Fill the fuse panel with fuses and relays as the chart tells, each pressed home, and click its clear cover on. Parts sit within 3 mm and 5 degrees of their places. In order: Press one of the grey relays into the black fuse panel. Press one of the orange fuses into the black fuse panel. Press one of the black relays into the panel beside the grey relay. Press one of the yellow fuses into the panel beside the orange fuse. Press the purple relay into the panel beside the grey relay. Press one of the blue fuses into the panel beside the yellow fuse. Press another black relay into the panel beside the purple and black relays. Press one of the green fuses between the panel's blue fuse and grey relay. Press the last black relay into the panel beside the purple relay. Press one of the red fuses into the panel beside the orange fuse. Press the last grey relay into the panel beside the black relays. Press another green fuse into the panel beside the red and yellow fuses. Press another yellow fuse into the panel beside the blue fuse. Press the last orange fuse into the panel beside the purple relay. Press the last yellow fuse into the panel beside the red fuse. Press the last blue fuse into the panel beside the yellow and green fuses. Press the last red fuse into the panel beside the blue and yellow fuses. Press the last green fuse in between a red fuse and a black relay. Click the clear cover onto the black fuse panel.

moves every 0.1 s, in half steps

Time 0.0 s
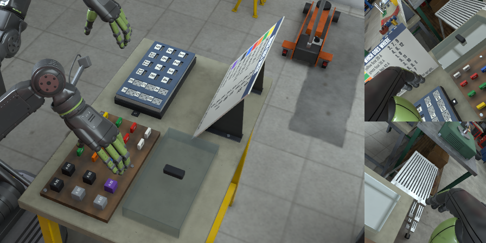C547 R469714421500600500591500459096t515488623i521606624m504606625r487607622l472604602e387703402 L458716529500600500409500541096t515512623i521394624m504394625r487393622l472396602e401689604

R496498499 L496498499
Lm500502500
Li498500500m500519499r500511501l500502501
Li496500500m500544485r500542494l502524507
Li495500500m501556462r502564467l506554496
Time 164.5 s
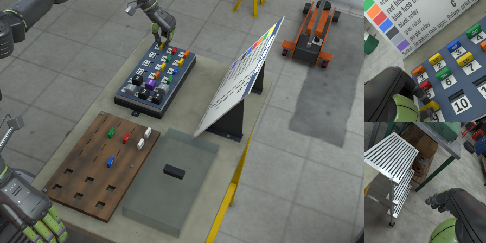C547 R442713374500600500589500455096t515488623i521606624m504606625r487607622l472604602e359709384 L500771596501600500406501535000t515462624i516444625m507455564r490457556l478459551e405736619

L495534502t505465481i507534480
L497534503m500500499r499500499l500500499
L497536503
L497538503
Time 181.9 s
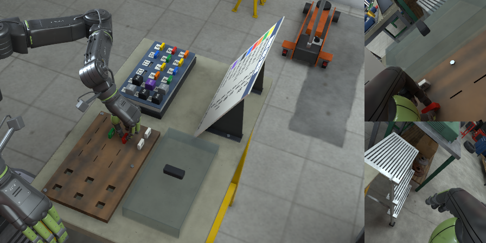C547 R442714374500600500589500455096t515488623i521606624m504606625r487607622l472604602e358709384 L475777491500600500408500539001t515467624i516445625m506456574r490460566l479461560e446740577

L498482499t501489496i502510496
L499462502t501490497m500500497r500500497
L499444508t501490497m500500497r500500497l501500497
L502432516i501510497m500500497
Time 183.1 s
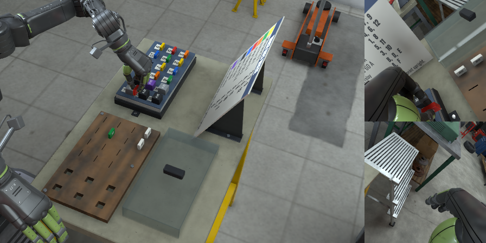C547 R442713374500600500589500455096t515488623i521606624m504606625r487607622l472604602e358709384 L482758526500600499407500537000t515465623i516445626m507456564r490459557l479460552e430735602

L517500597502498501500
L517498597r500499499l500499499
L517496597
L517498597500498500500
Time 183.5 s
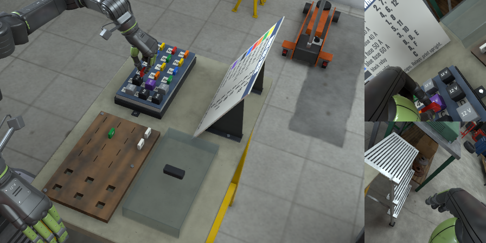C547 R442713374500600500589500455096t515488623i521606624m504606625r487607622l472604602e358709384 L486758548500600500407500536000t515465623i516445626m507455563r490458556l478458551e418736612

L517500597
L514502594
L512510578
L508518555501498498500
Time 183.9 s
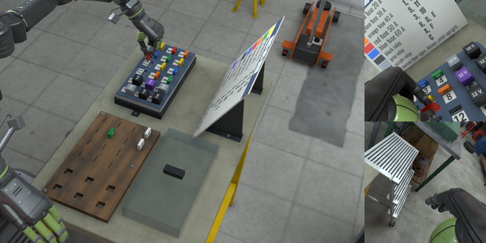C547 R442713374500600500589500455096t515488623i521606624m504606625r487607622l472604602e358709384 L490759569500600499406500535000t515465623i516445626m507455563r490458556l478458551e408736618

L503522531
L499520513
L497510501
hold
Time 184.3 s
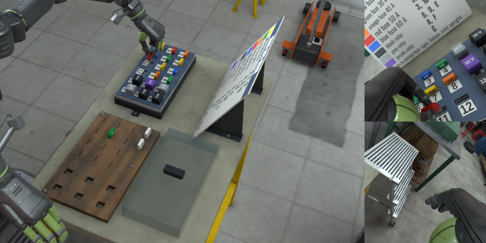C547 R442713374500600500589500455096t515488623i521606624m504606625r487607622l472604602e358709384 L490764573500600500406500534000t515465623i516445626m507455563r490458556l478458551e405735619

hold
L498498499
hold
L499504497
L500512496
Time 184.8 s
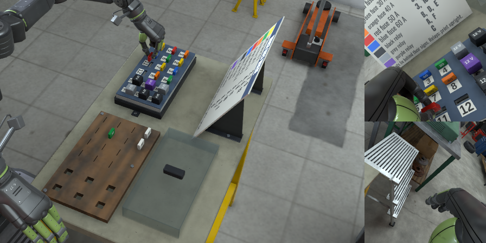C547 R442713374500600500589500455096t515488623i521606624m504606625r487607622l472604602e358709384 L491765573500600500406500534000t515465623i516445626m507455563r490458556l478458551e405735619

L500518496
L499522497
L498520499
L498514499
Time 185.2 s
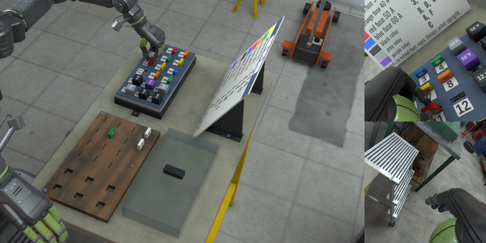C547 R442713374500600500589500455096t515488623i521606624m504606625r487607622l472604602e358709384 L491770572500600500406500534000t515465623i516446626m507455563r490458556l478458551e405735620

L496508499
hold
hold
L497504501t502487496i502514494r500499500
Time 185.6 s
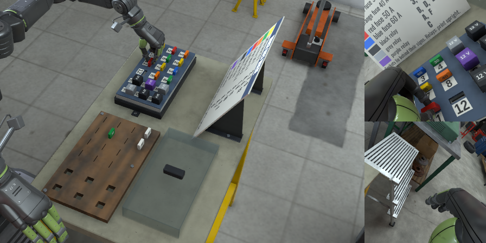C547 R442713374500600500589500455096t515488623i521606624m504606625r487607622l472604602e358709384 L491770572501600500406501534000t515465623i516446625m507455563r490458556l478458551e404735620

L497510503t504476491i505524488m500500501r500500501l500500501
L497522503t505467484i507533480
L497534503t505467483m500500499r499500500
L496536505t505467483i507533480m500500499
